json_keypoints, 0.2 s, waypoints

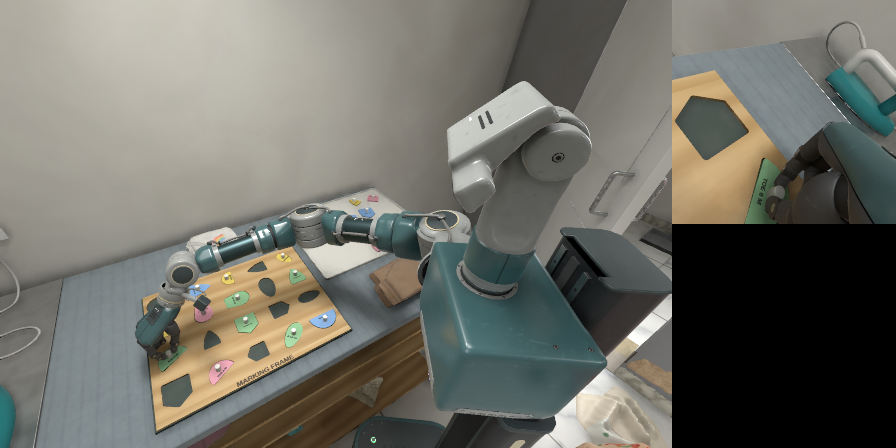R 683 -58 31, 0 2 -100, 56 83 1, 1, tips 16 36 124, 16 59 126, 6 45 64, -10 42 57, -22 42 52. Base. Camera 246 315 735, 6 -80 -60, -100 -9 2
{"arm": {"points": [683.4, -60.0, 151.0, 677.4, -66.8, 30.9, 689.3, -49.1, 31.2], "thumb": [16.0, 35.6, 124.4], "index": [15.6, 59.0, 125.6], "middle": [6.5, 44.9, 64.4], "ring": [-10.3, 42.3, 57.2], "little": [-21.6, 41.6, 51.8]}, "base": [0.0, 0.0, 0.000]}

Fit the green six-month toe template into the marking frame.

{"arm": {"points": [683.1, -59.8, 149.8, 676.7, -67.3, 29.7, 689.4, -48.6, 30.0], "thumb": [15.7, 34.4, 124.3], "index": [15.6, 60.2, 125.6], "middle": [6.4, 44.9, 64.2], "ring": [-10.6, 41.7, 57.8], "little": [-20.8, 40.8, 52.5]}, "base": [-0.1, -0.1, -0.001]}
